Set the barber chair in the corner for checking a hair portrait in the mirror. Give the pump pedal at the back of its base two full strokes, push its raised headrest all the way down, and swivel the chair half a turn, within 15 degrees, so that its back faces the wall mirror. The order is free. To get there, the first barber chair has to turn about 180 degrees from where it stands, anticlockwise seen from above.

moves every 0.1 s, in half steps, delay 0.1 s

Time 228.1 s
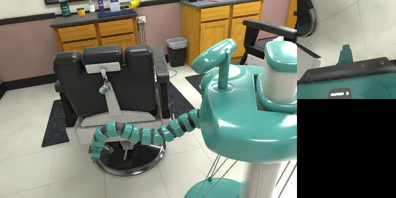C528 R394740503465593506504508400000e470693500

R502528500e500532502
R500518500e498524502
R500508500e498512502
Re498502502
hold
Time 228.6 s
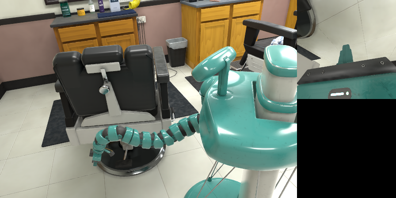C528 R394744503465593506504508400000e470697500

hold
R509514513502500500500
R516528529
R524544546504502502500
R531550560506504501500
R541560565508504499500
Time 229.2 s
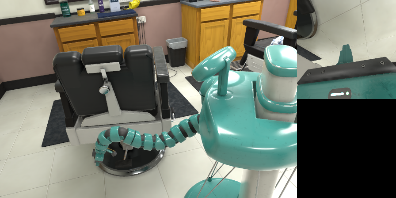C528 R397751511464593508503510401000e474707502

R544558569508504499500
R548558568508504499500
R552556568510504499500
R555556564512502499500
R557552563512502499500
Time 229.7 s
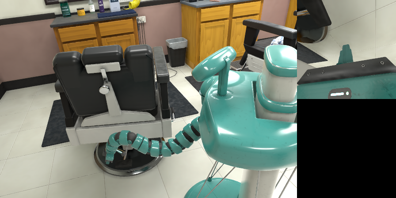C528 R410766528465592516500517401000e485723505

R559554561512502499500
R557554563514502499500
R553562560514502499500
R541560555516500503500
R528560542514498503500
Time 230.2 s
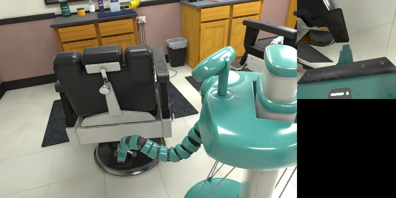C528 R424781544466590526499528404000e497738509

R514552525512496501500
R503538510508496501500
R502532496
R501526490
R501530488
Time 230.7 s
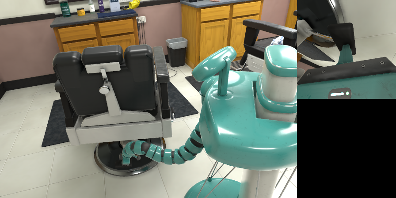C528 R426791549464587533501536407000e501744509

R501536488
R501540486
R501542486
hold
hold
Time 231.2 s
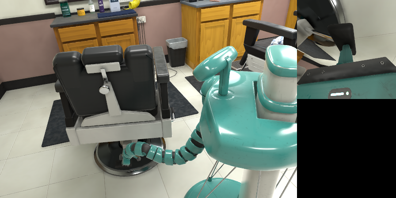C528 R426791549463586535500538407000e502744509

R501544486
R501546484
hold
R501548484
R501550482
R501552482
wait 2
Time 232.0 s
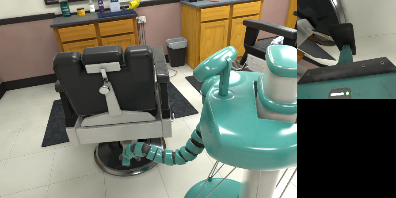C528 R426791549463586536500539408000e502744508

hold
hold
hold
hold
hold
hold
hold
hold
hold
hold
hold
hold
R501552482
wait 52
R501554482
R501556482
hold
hold
hold
hold
hold
hold
hold
hold
hold
hold
hold
hold
hold
hold
hold
hold
hold
hold
hold
hold
hold
hold
hold
hold
hold
hold
hold
hold
hold
hold
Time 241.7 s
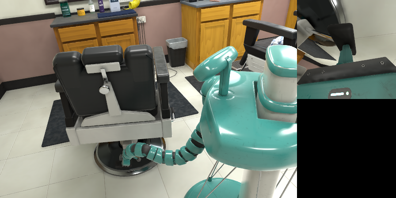C528 R426792549463586536500539408000e502745508

hold
hold
hold
hold
hold
hold
hold
hold
hold
hold
hold
hold
hold
hold
hold
R501554482
hold
hold
hold
hold
hold
hold
hold
hold
hold
hold
hold
hold
hold
hold
hold
hold
hold
hold
hold
hold
hold
hold
hold
hold
hold
R501556482
hold
hold
hold
hold
hold
hold
hold
hold
hold
hold
hold
R501556482
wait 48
R501554482
hold
hold
hold
hold
hold
hold
hold
hold
hold
hold
hold
R501556482
hold
hold
hold
hold
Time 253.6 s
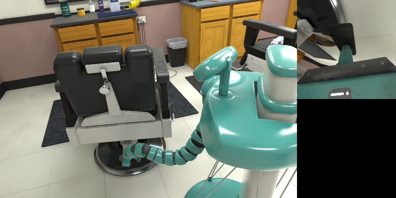C528 R426793549463586536500539408000e502745508

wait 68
R501554482
R501556482
hold
hold
hold
hold
hold
hold
hold
hold
hold
hold
hold
hold
hold
hold
hold
hold
hold
hold
hold
hold
hold
hold
hold
hold
hold
hold
hold
hold
hold
hold
hold
hold
hold
hold
hold
hold
hold
hold
hold
hold
hold
hold
hold
hold
hold
hold
hold
hold
hold
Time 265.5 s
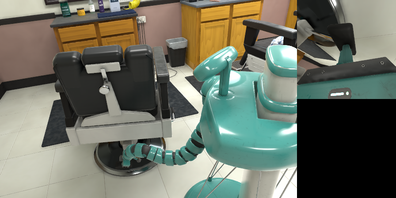C528 R426793548463586536500539408000e502745508

hold
hold
hold
hold
hold
hold
hold
hold
hold
hold
hold
hold
hold
hold
hold
hold
hold
hold
hold
hold
hold
hold
R501554482
hold
R501556482
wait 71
R501554482
hold
hold
hold
hold
hold
hold
hold
hold
hold
hold
hold
hold
hold
hold
hold
hold
hold
